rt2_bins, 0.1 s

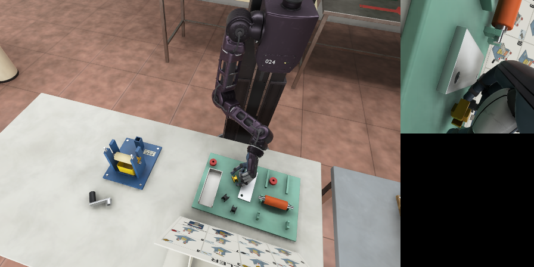R 466 -114 24, 31 -77 -56, 91 41 -5, 24, tips 12 14 104, 13 64 105, 6 36 62, -8 34 55, -18 32 50. Base. Camera 891 -237 860, -60 -4 -80, -9 100 3

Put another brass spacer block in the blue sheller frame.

0 128 128 131 128 128 128 180 128 128 128 128 128 128 128 128 128 128 128 128 128 128 128 128 128 128
